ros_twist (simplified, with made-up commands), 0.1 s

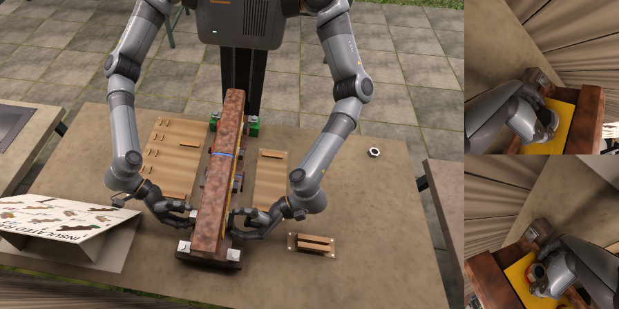R 661 -70 114, 1 100 0, 36 0 -93, 46, tips 17 15 124, 26 77 125, 6 78 125, -13 40 66. L 660 71 113, 0 -100 0, -61 0 79, 47, tips 17 -15 124, 26 -78 125, 6 -78 125, -13 -40 66. Base. Camera 840 87 795, -51 -8 -86, -15 99 0

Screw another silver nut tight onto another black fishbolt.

right_twist: {linear: {x: -0.003, y: 0.010, z: -0.002}, angular: {x: -0.02, y: -0.91, z: 0.04}}
right_gripper: {position: 0.046}
right_thumb: {thumb_x: 0.000, thumb_y: 0.000, thumb_z: 0.000}
right_index: {index_x: 0.000, index_y: 0.000, index_z: 0.000}
right_middle: {middle_x: 0.000, middle_y: 0.000, middle_z: 0.000}
right_ring: {ring_x: 0.000, ring_y: 0.000, ring_z: 0.000}
left_twist: {linear: {x: 0.004, y: 0.002, z: -0.011}, angular: {x: -0.06, y: 1.75, z: -0.02}}
left_gripper: {position: 0.047}
left_thumb: {thumb_x: 0.000, thumb_y: 0.000, thumb_z: 0.000}
left_index: {index_x: 0.000, index_y: 0.000, index_z: 0.000}
left_middle: {middle_x: 0.000, middle_y: 0.000, middle_z: 0.000}
left_ring: {ring_x: 0.000, ring_y: 0.000, ring_z: 0.000}
cmd_vel: {linear: {x: 0.000, y: 0.000}, angular: {z: 0.00}}
